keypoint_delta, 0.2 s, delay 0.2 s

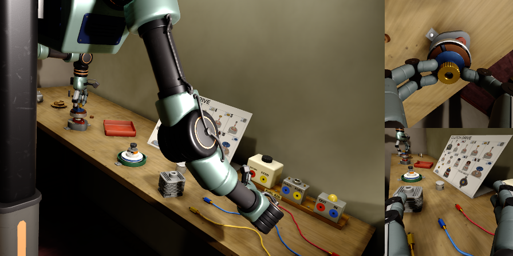R 181 462 923, -34 7 94, 93 -14 34, 126, tips 0 -75 146, 12 74 147, -12 74 147. L -442 500 1456, 0 100 0, -1 0 -100, 29, tips 0 24 129, 12 -23 130, -12 -23 131. Base. Camera 599, 6 33 94, 99 -17 0

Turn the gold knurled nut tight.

R500500500500500500500500500i500500500m500500500 L502500501534500519465499479t500499500i500500500m500501500 B500500500
